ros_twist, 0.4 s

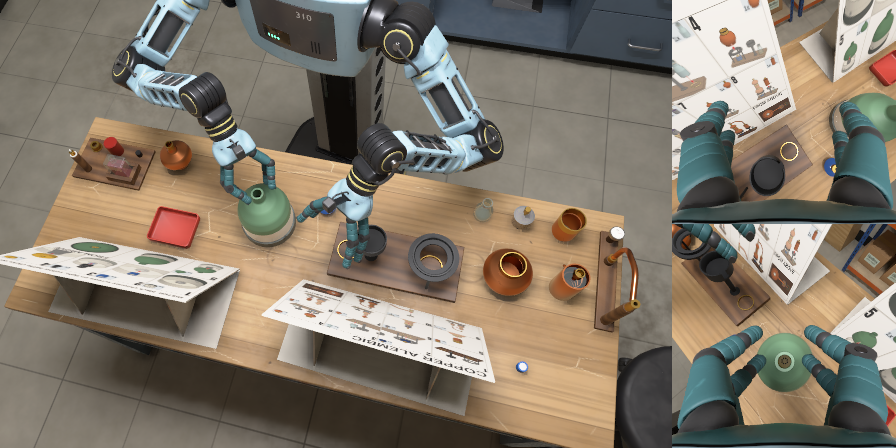R 437 57 210, 33 54 -78, 85 -52 0, 42, tips 19 -30 131, 19 29 131, -19 29 131, -19 -29 131. L 478 251 230, 58 -23 -78, -37 -93 0, 112, tips 19 66 131, 19 -66 131, -19 -66 131, -19 66 131. Base. Camera 801 476 1214, -33 -21 -92, -43 90 -5

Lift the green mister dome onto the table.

right_twist: {linear: {x: 0.000, y: -0.001, z: -0.062}, angular: {x: 0.00, y: 0.00, z: 0.00}}
right_gripper: {position: 0.043}
right_thumb: {thumb_x: 0.000, thumb_y: 0.000, thumb_z: 0.000}
right_index: {index_x: 0.000, index_y: 0.000, index_z: 0.000}
right_middle: {middle_x: 0.000, middle_y: 0.000, middle_z: 0.000}
right_ring: {ring_x: 0.000, ring_y: 0.000, ring_z: 0.000}
left_twist: {linear: {x: 0.000, y: 0.000, z: 0.000}, angular: {x: 0.00, y: 0.00, z: 0.00}}
left_gripper: {position: 0.112}
left_thumb: {thumb_x: 0.000, thumb_y: 0.000, thumb_z: 0.000}
left_index: {index_x: 0.000, index_y: 0.000, index_z: 0.000}
left_middle: {middle_x: 0.000, middle_y: 0.000, middle_z: 0.000}
left_ring: {ring_x: 0.000, ring_y: 0.000, ring_z: 0.000}
cmd_vel: {linear: {x: 0.000, y: 0.000}, angular: {z: 0.000}}
